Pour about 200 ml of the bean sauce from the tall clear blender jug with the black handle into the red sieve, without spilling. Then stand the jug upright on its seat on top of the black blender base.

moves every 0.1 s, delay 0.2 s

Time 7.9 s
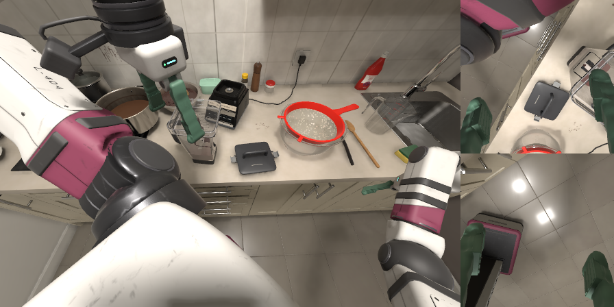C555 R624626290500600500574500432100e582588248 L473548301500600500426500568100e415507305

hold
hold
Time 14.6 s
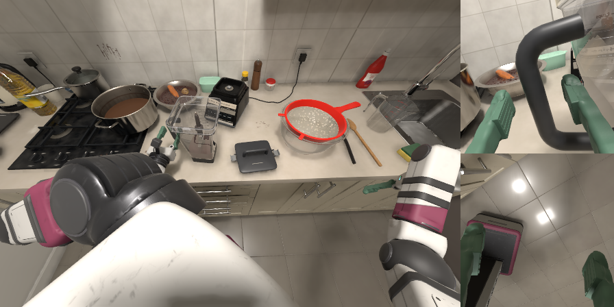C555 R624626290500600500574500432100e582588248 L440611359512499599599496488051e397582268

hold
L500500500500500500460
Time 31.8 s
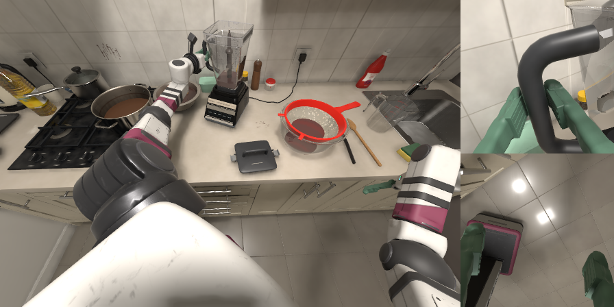C555 R624626290500600500574500432100e582588248 L471576444538507592592489463024e442579335

hold
L500500500
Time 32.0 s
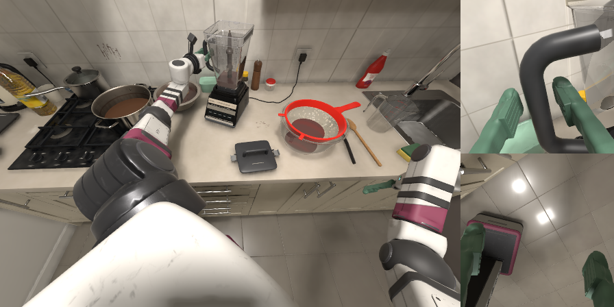C555 R624626290500600500574500432100e582588248 L471576444538507592592488463042e442579335

hold
L498500497501501501500
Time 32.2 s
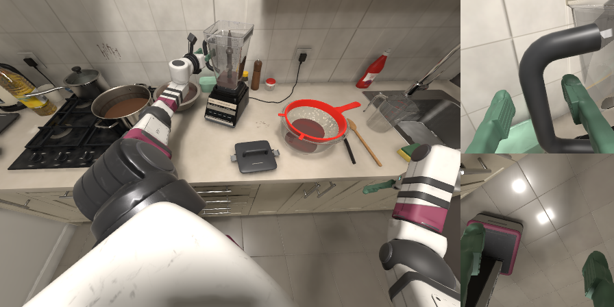C555 R624626290500600500574500432100e582588248 L471576444538507592592488463051e442579335

L496501491501505501500
L491501484500508501500
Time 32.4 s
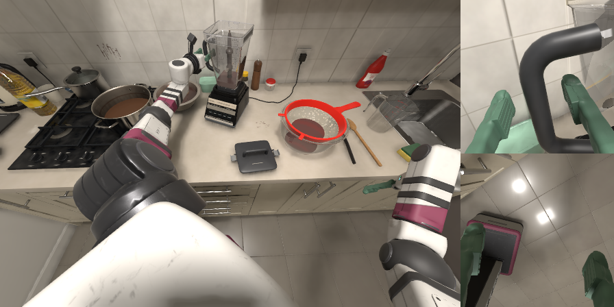C555 R624626290500600500574500432100e582588248 L471576444538507592592489462051e442579334

L485499477500511501500
L479497472501512500500
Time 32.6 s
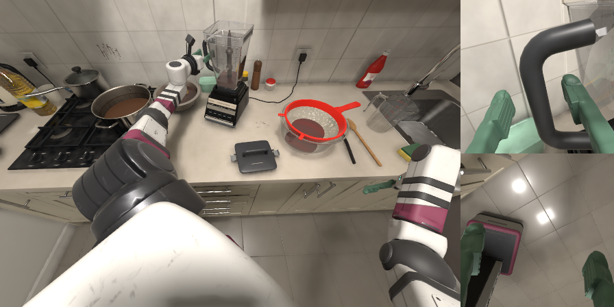C555 R624626289500600500574500432100e582588248 L469577439546507589589490455051e437580332

L475496469501512499500
L475496471500510500500
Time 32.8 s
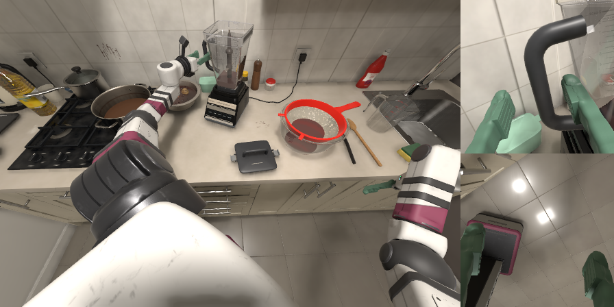C555 R624626289500600500574500432100e582588248 L465576435552507585585490449051e428579328

L477496475500506500500
L482496481501503500500
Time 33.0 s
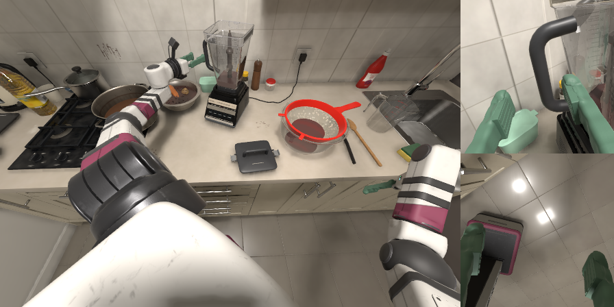C555 R624626290500600500574500432100e583588248 L458575427559507580581490442051e420575324

L488497487
L493500492500500500500
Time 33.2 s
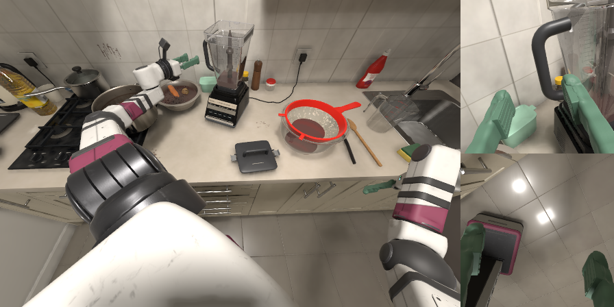C555 R624626290500600500574500432100e583588248 L455575424560507580580490440051e413570319

L498503496
hold
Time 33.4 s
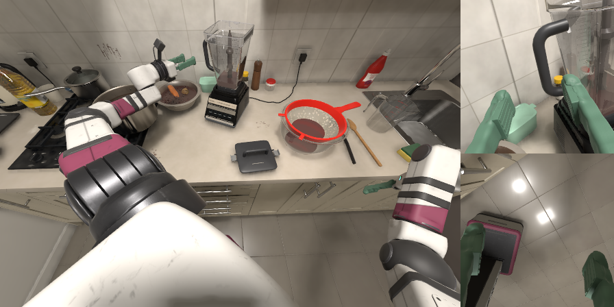C555 R624626290500600500573500432100e583588248 L454575422561507579579490440051e410566318

hold
L500499500500500500500
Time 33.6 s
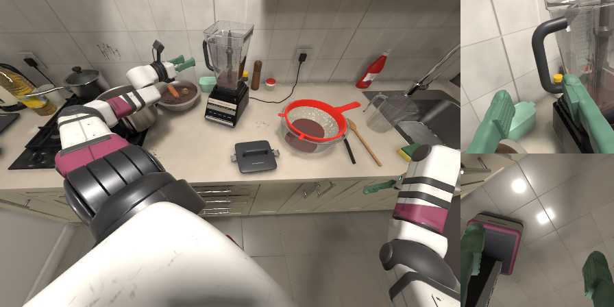C555 R624626289500600500573500432100e582588248 L454575422561507579579490440051e409566317

hold
hold
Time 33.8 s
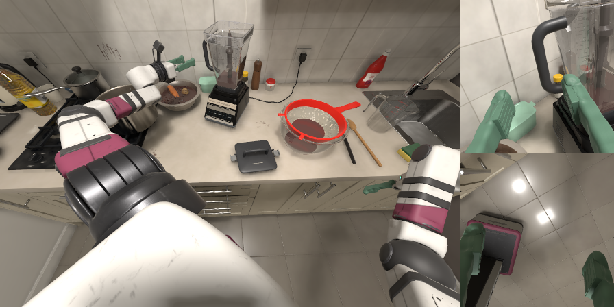C555 R624626289500600500574500432100e582588248 L454575422561507579579490440051e409565317

hold
L500500500
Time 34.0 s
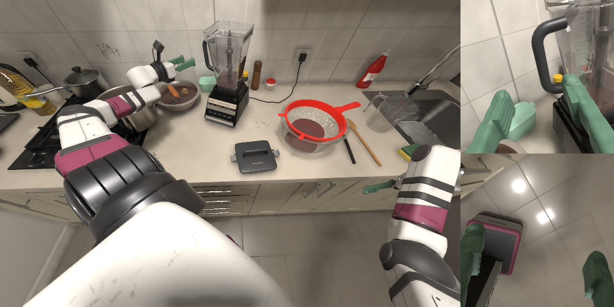C555 R624626290500600500574500432100e582588248 L454575422561507579579490440051e409565317

hold
hold
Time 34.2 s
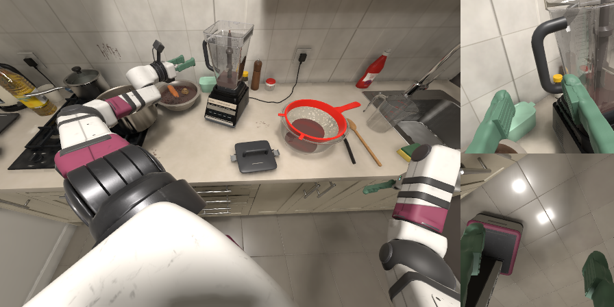C555 R624626290500600500574500432100e582588248 L454575422561507579579490440051e409565317

hold
hold
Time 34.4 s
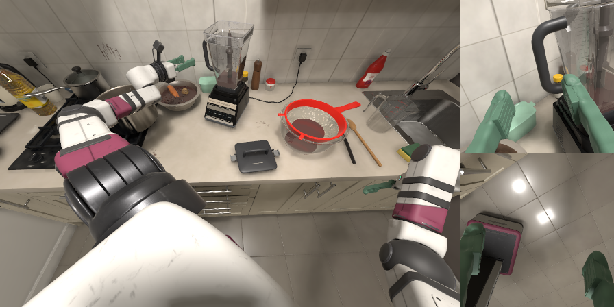C555 R624626290500600500574500432100e582588248 L454575422561507579579490440051e409565317

hold
hold
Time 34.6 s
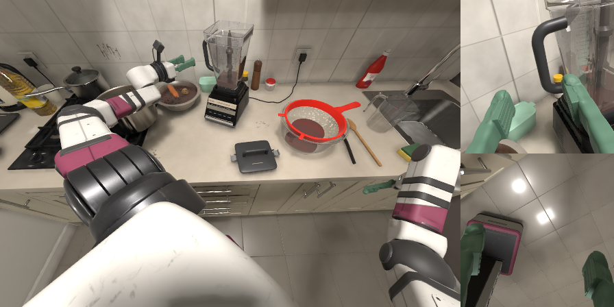C555 R624626290500600500574500432100e582588248 L454575422561507579579490440051e409565317

hold
hold
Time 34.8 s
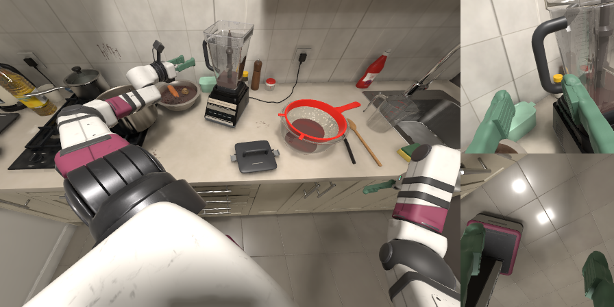C555 R624626290500600500574500432100e582588248 L454575422561507579579490440051e409565317

hold
hold
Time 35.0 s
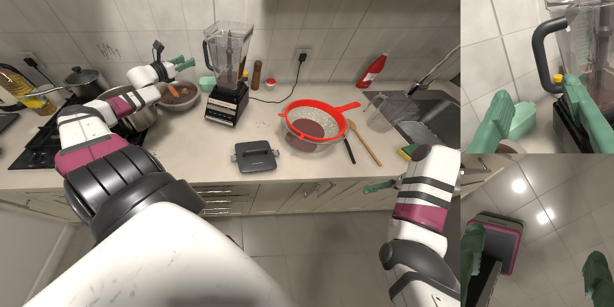C555 R624626290500600500574500432100e582588248 L454575422561507579579490440051e409565317

hold
hold
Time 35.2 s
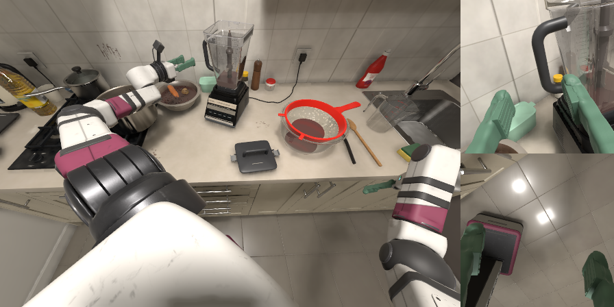C555 R624626290500600500574500432100e582588248 L454575422561507579579490440051e409565317

done
